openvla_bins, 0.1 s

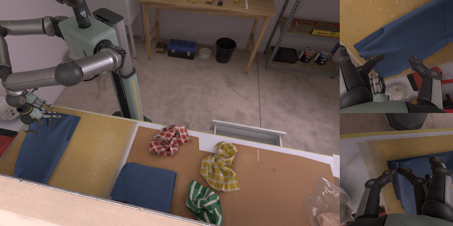R -850 -22 1389, 25 63 74, 95 0 -31, 0, tips 0 -8 146, 23 77 145, 0 9 148, -23 78 145. L -683 80 1126, 0 61 79, -63 62 -48, 54, tips 0 37 145, 23 -103 129, 0 -35 146, -23 -103 129. Base. Camera 1979, 1 -61 -79

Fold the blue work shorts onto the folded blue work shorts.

127 128 129 128 132 126 0 128 128 128 128 128 128 128 128 128 128 128 128 128 128 128 128 128 128 111 128 128 128 128 128 128 128 128 128 128 128 128 128 128 128
